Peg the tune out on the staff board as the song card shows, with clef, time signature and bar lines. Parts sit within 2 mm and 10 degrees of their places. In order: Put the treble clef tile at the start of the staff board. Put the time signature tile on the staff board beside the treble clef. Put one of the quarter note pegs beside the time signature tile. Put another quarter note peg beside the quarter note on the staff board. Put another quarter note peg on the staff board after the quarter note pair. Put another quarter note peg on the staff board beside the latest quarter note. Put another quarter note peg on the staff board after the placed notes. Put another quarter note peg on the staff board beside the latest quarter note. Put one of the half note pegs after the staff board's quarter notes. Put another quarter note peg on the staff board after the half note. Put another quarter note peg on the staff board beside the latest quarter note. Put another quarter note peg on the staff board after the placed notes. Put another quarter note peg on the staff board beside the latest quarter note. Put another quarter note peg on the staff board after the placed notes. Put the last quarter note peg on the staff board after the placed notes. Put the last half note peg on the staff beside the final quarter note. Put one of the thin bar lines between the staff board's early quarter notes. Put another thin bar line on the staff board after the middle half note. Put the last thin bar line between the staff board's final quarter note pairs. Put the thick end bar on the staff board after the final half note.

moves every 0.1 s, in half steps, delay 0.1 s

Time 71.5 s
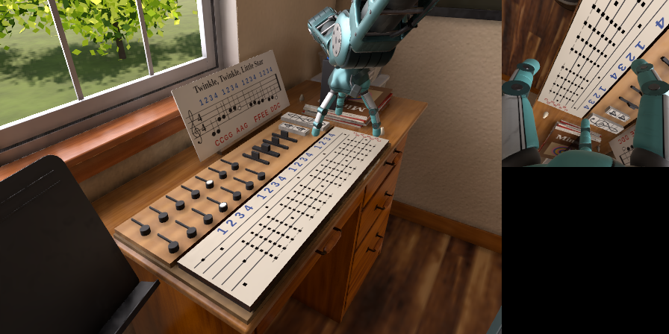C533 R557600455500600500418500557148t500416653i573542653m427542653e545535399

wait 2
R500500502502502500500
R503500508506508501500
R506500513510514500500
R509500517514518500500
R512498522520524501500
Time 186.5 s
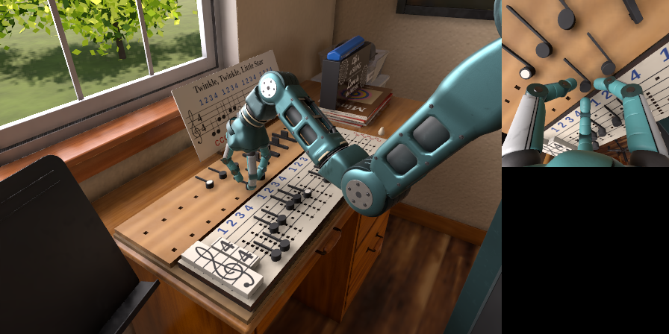C533 R496620425500600500594500465031t500477652i520512652m480512653e550588371

Rt500505498i493496497m507496497
Rt500504500i497498500m504498500
Rt500503501i498499501m502499501
Rt500498501i502501501m498501501
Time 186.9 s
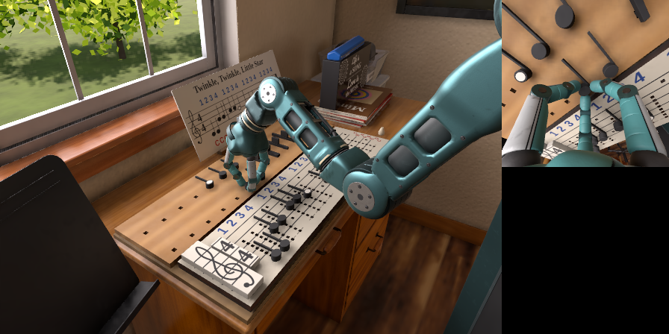C533 R496622425500600500594500465018t500483652i515509651m485509652e550589371

R500498500t500502498i496498497m504498497
R500488500t500509496i489493495m512493494
R502474500t500513495i485492493m515491492
R506464501
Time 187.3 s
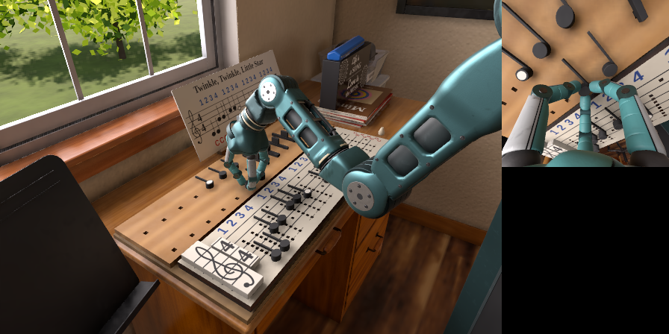C533 R496620424500600500594500465015t500484652i513508651m487508651e550588371

R517460503t500511495
R538464510
R559470517
R582482521500500500500
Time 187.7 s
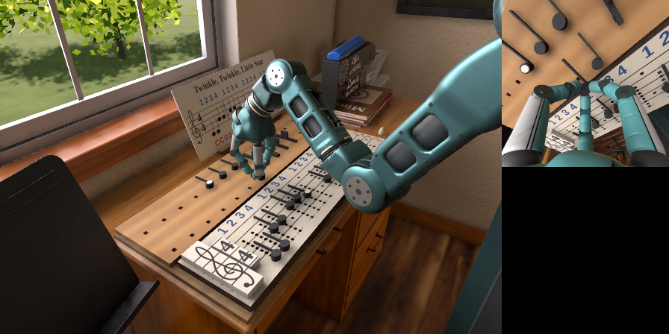C533 R501613426500600500594500465015t500484652i513508651m487508651e551588373

R595492523
R602500526
R602500526500500500500
R602500526
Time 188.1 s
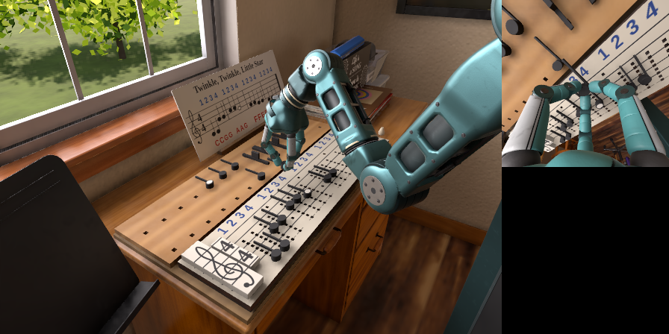C533 R520612431499600500594501465015t500484652i513508651m487508651e559590374

R602500526500498500500
R602500526
R599502524
R589508522498500500500
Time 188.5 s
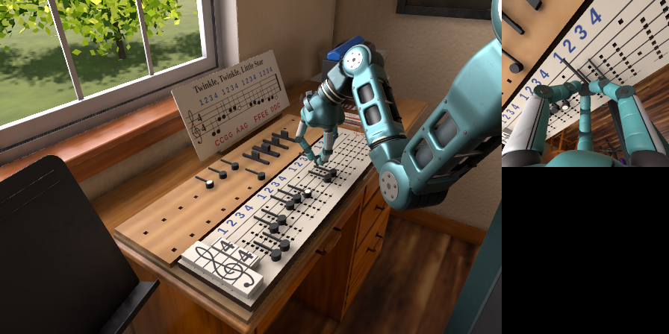C533 R541612436499600500594501466015t500484652i513508651m487508651e567590375

R574514518
R551522512500500500500
R528524508
R511522502
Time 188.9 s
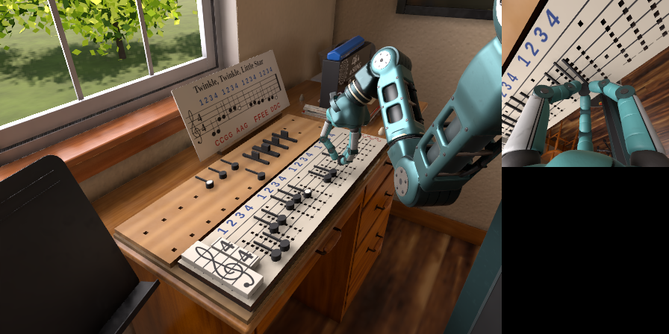C533 R555616439498600500594502466015t500484652i513508651m487508651e574591376

R502514502
R500510500m512492494
hold
hold
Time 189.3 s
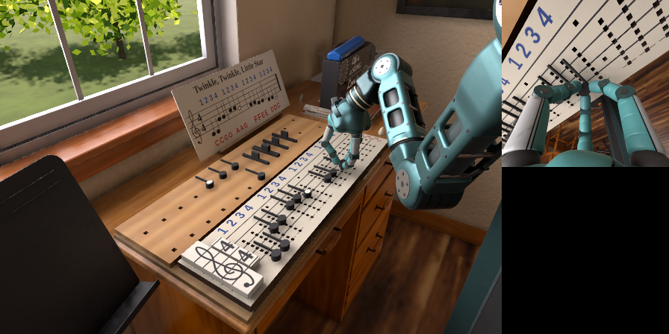C533 R555618439498600500594502466015t500484652i513508651m487508651e574591375

hold
R500502498
R500504498
R500508498
R500510500
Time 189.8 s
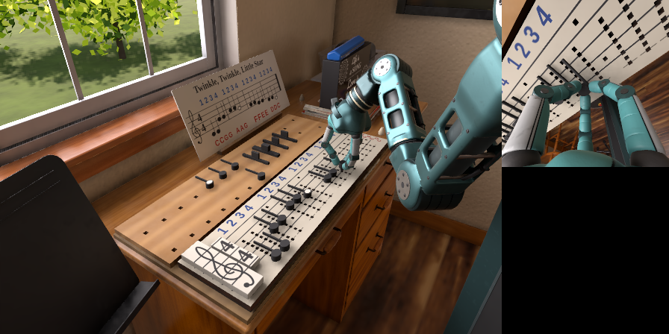C533 R555618439498600500594502466015t500484652i513508651m487508652e574591374

R500512500
R500512500
R500512498
R500510500
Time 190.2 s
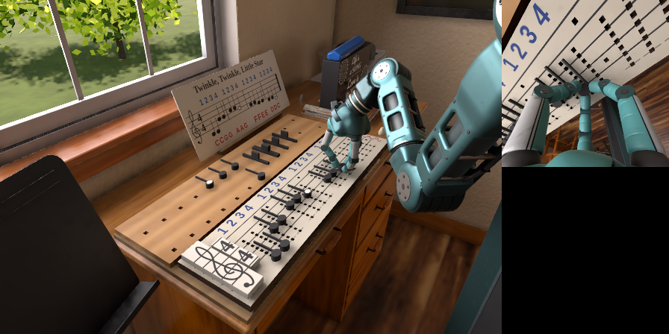C533 R555621439498600500594502466015t500484652i513508651m487508652e574591374

R500506500
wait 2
R500504500t500507497i492495496m508495496
Rt500502499i498499499m502499499
R500506500t500499500i501500500m499500500
Rt500499500i501501500m499501500
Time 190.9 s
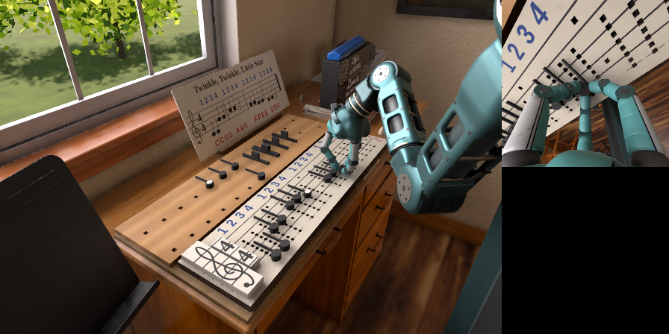C533 R555622439498600500594502466015t500484652i514508651m487508652e574592373

R500504500t500498500i502501500m498501500
R500498500t500497500i502501500m498501500
R500486500t500493500i506503500m493504500
R498472500i505503501m493504501
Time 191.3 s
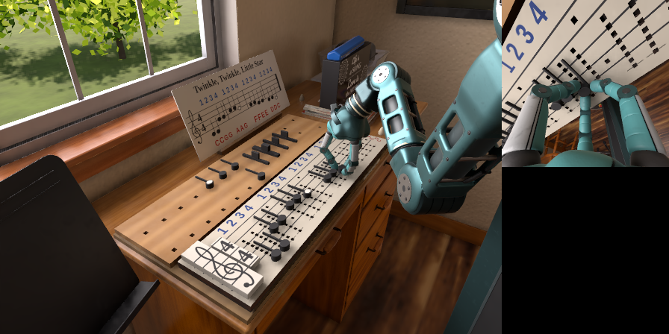C533 R555622439498600500594502466020t500481652i516509651m485509652e574592373

R494464499m495503501
R484462499i502501501
R459466497
R434470495i501501500
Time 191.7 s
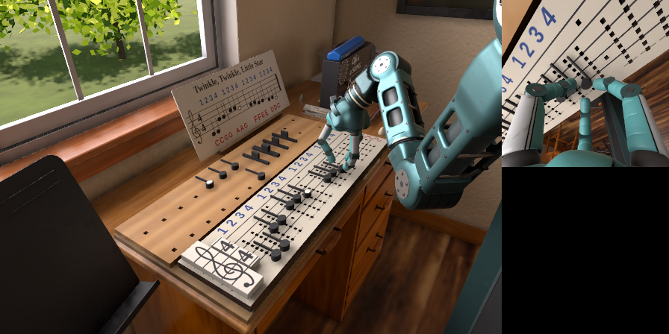C533 R554616439498600500594502466032t500475652i520512652m479512652e574591375

R414484492t500500501
R399494490
R393500489500500498500
R391500490
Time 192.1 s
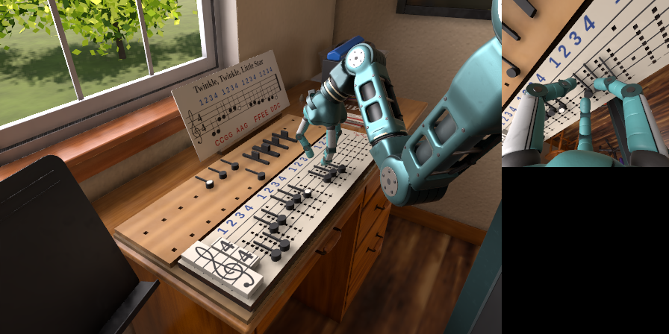C533 R535612437499600500594501466033t500475653i521512652m478512652e564589377

R391500492
R393500491
R405508491
R422520493500502500500
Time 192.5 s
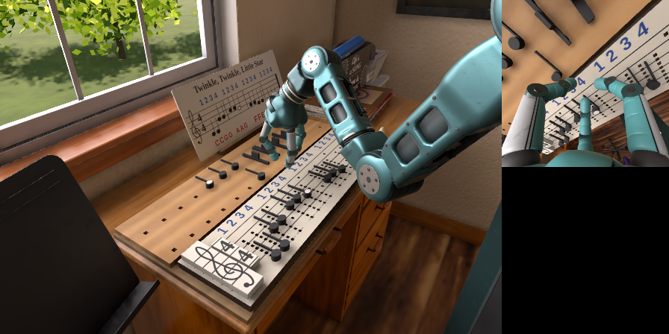C533 R513612436500600500594500466033t500475653i521512652m478512652e554586378

R448526494
R471526497
R490520500
R498514500
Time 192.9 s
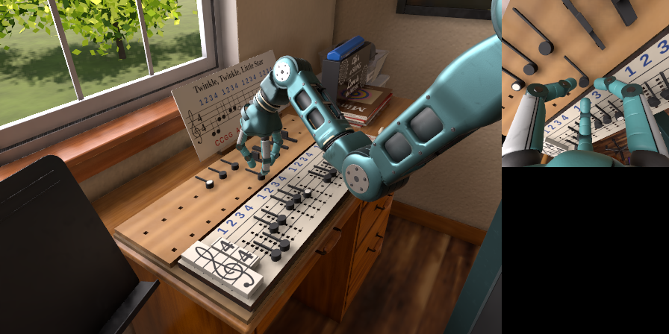C533 R503616435500600499594499465033t500475653i521512652m478512652e551586378

R500508500
hold
hold
R500502500
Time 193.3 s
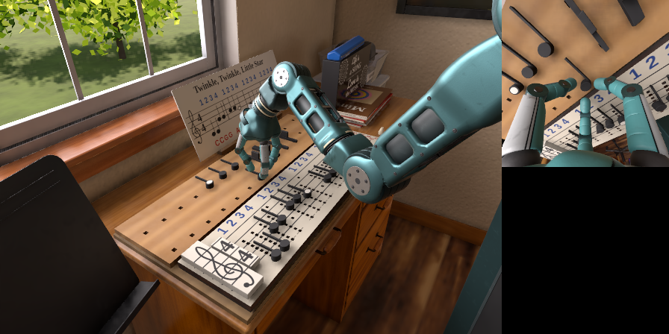C533 R503619435500600500594500465033t500475653i521512652m478512652e552586377

hold
hold
R502514500t500504500i498499500m502499500
R502526498t500506500i493496500m507496500
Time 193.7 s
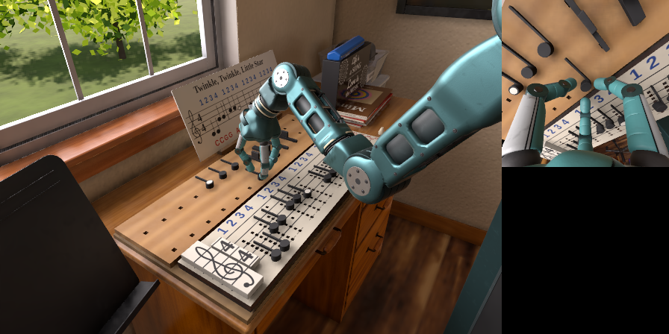C533 R503619435500600500594500465033t500475653i521512652m478512652e552586377

R502522498t500506500i491495500m509495500
Rt500506500i496498500m505497500
R500500500502502500500t500503500i498499500
Rt500505497i495497497m505497497
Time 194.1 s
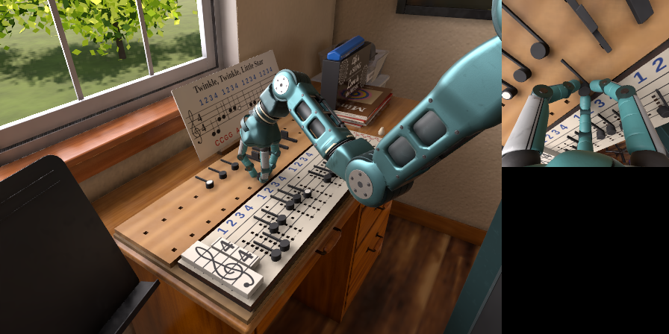C533 R503622434500600500594500465018t500482653i515509653m485509653e553587376

R500500500500500500500t500508496i489494494m511494494
R500496500t500512494i485492491m515491491
R500486502
R502472502i487493493
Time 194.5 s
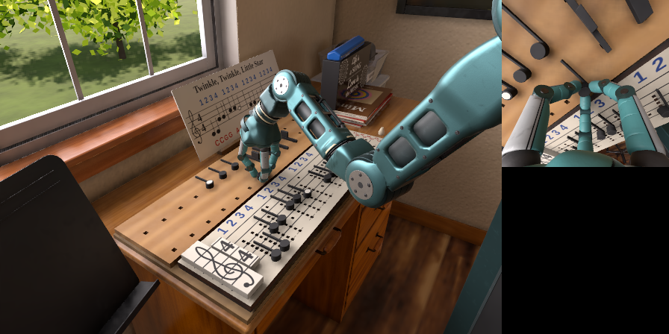C533 R503622434500600500594500465015t500484652i513508651m487508652e553587376

R506464501
R514462502
R536464506
R557470511
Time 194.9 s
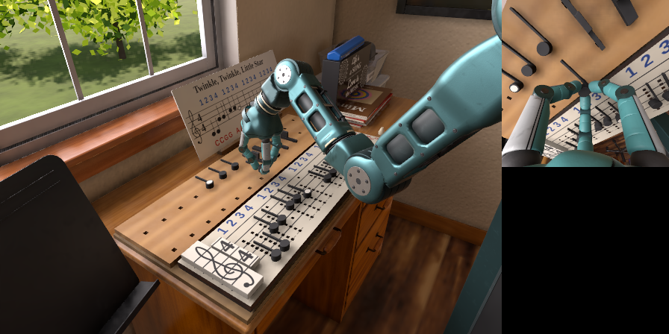C533 R505616435500600500594500465015t500484652i513508651m487508652e552586377

R580482515
R592492517500498500500
R596498519
R596500519
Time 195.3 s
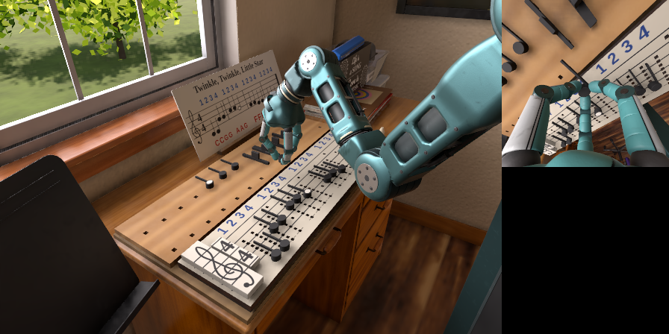C533 R522612438499600500594501465015t500484652i513508651m487508652e561588379

R596502519498500500500
R596502519
R596500519
R594500517500498500500
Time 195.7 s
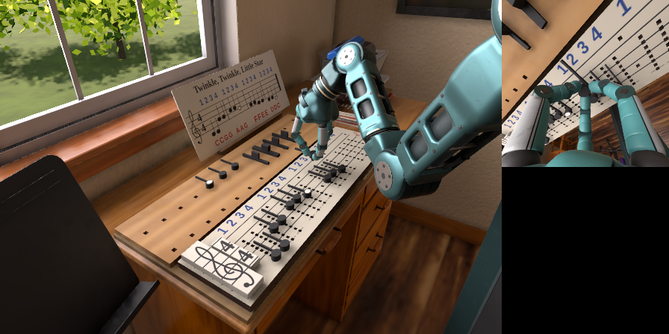C533 R539612441499600500594501466015t500484652i513508651m487508652e567588380

R584506517
R569516513
R546522509500500500500
R525524504
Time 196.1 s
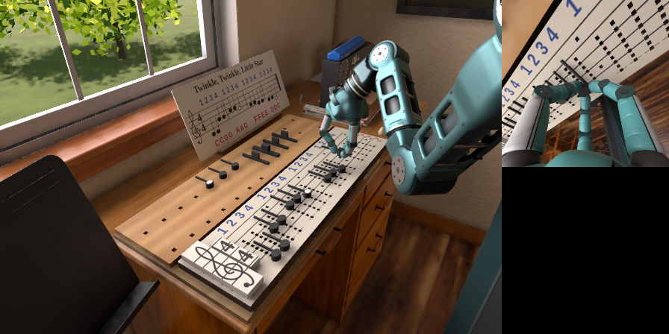C533 R556613445498600500594502466015t500484652i513508651m487508652e575588381

R511520502
R502516502
R500510500
hold
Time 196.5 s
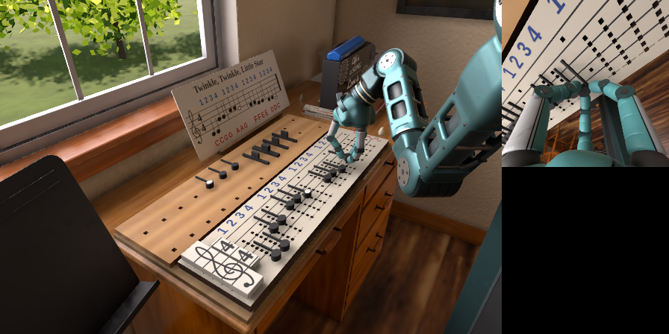C533 R560618445498600500594502466015t500484652i513508651m487508652e576588380

hold
hold
R500502500
R500506500
R500508500
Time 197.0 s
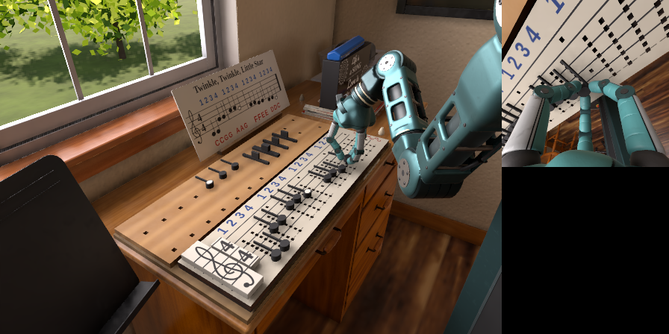C533 R560618445498600500594502466015t500484652i513508651m487508652e576589380

R500510498i488494494m514493493
R500512498
R500514500
R500512500
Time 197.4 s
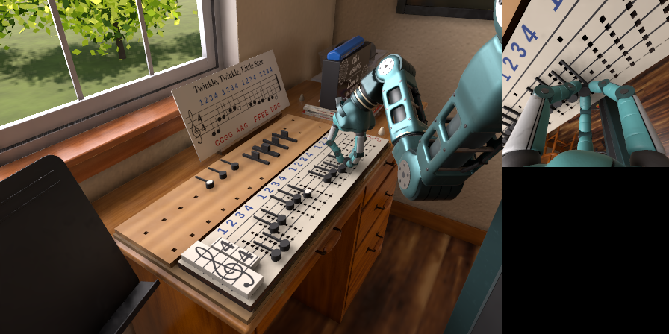C533 R560621445498600500594502466015t500484652i513508651m487508652e576589379

R500508500
R500506500
hold
hold
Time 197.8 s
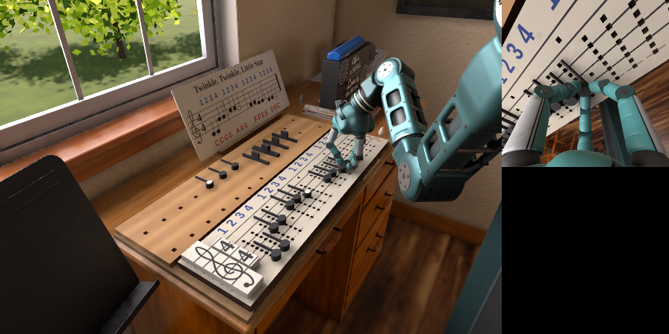C533 R560622445498600500594502466015t500484652i513508651m487508652e576589378

R500502500t500508496i492496496m509495495
R500504500t500502499i498499499m502499499
Rt500499500i501500500m499500500
Rt500498500i501501500m499501500
Rt500498500i502501500m498501500
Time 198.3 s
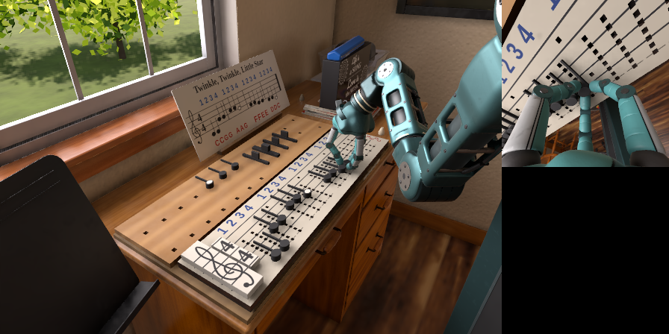C533 R560622445498600500594502466018t500482652i515509651m485508651e576589378

R500500500t500497500i502501500m498501500
R500488500t500493500i506504500m493504500
R498474500t500492501i507504501m492505501
R492464499t500495501i505503501m495503501
R483462497t500499500
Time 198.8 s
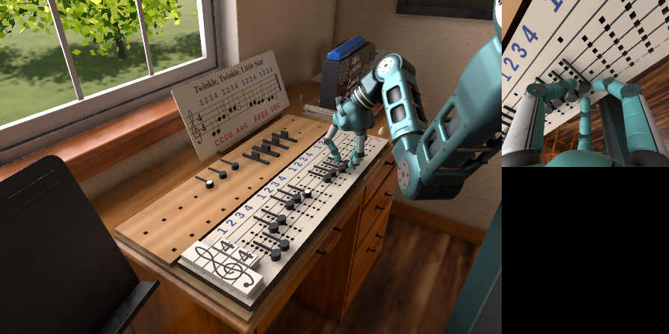C533 R559618445498600500594502466033t500475653i521512652m478512652e576589380

R463464496
R440468496
R416482492
R403494490
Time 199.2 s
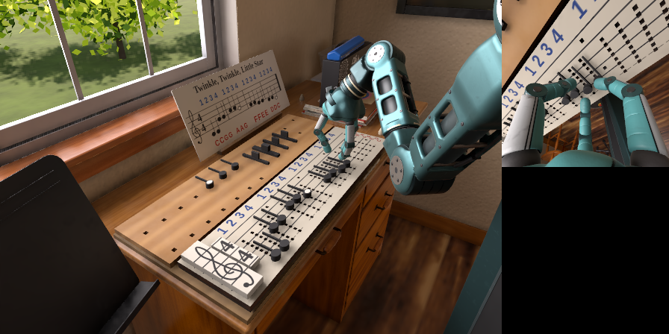C533 R550612444498600500594502466033t500475652i521512652m478513652e573588381

R397500489
R397500489500502500500
R397500489
R397498491
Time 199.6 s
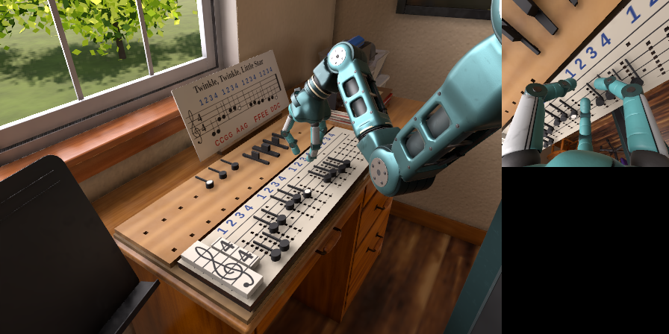C533 R527612442499600500594501466033t500475652i522512652m478513652e562586381

R399500490
R399500488502500500500
R397500489
R397498489500500500500
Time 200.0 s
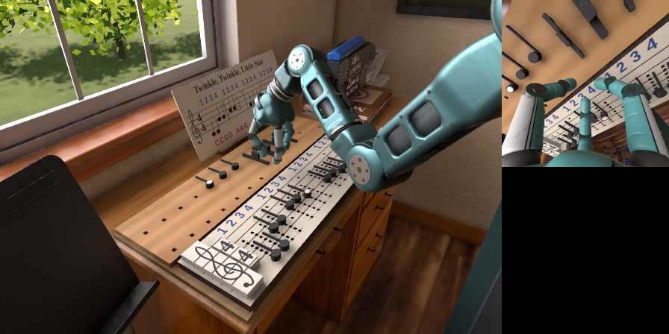C533 R509612440500600500594500466033t500475652i522512652m478513652e554584382

R397498489
R399500490
R409510491
R426520492502500500500
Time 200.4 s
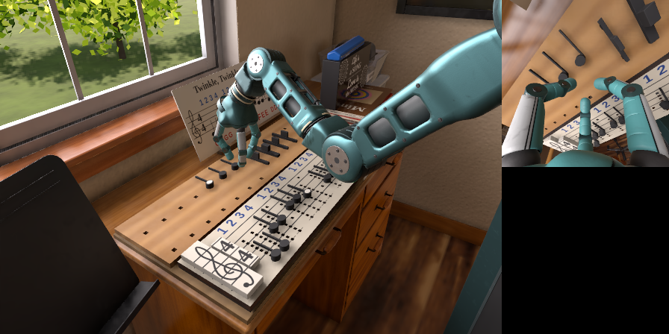C533 R485612438500600499594500466033t500475652i522512652m478513652e540578384

R452526494
R473524496
R490520500
R498514500
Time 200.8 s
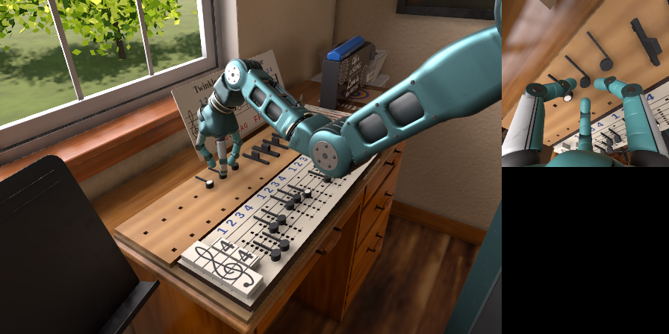C533 R478617437501600500594500466033t500475652i522512652m478513652e537576383

R500510500
R500506500
hold
hold
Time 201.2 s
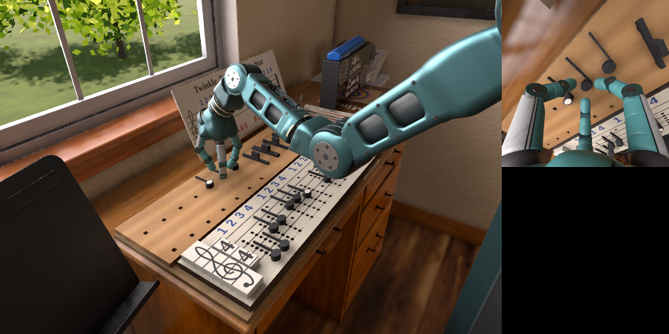C533 R478619437500600500594500466033t500475652i522512652m478513652e537576383

hold
R502514500500502500500t500505500i496497500m505497500
R504526499t500510500i491495500m509495500
R504524499t500502499i496498498m504498498
Rt500501500i499500500m501499500
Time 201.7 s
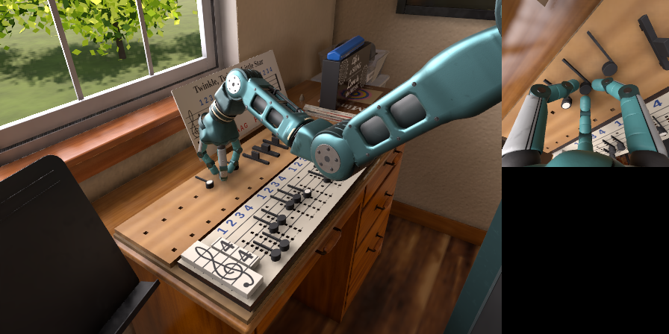C533 R479622437500600500594500465020t500482652i516509652m484509652e538577382

Rt500504500i497498500m503498500
Rt500504499i496498499m505497499
Rt500500501i499500500m501499500
R500498500t500501499i498499499m503499499
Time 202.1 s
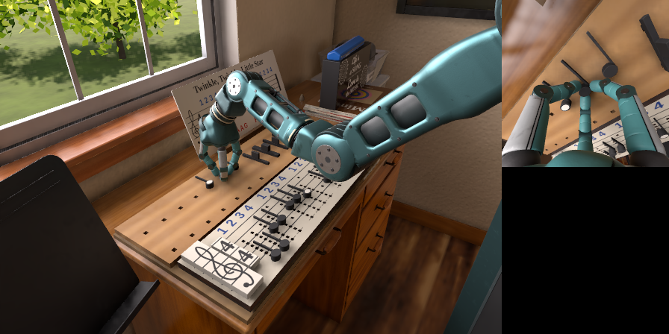C533 R479622437500600500594500465017t500483652i515508652m485508652e538577382

R500486500t500507497i493496496m508495496
R500472500t500511495i487492493m514492492
R506464501t500511495i486492492m515492491
R519462503i487492493m514492492
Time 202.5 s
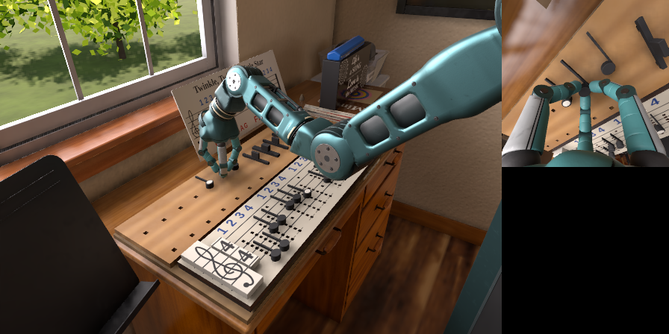C533 R479619437500600500594500465015t500484652i514508651m487508652e538577382

R544464507
R567470513
R592482517498500500500
R607492521
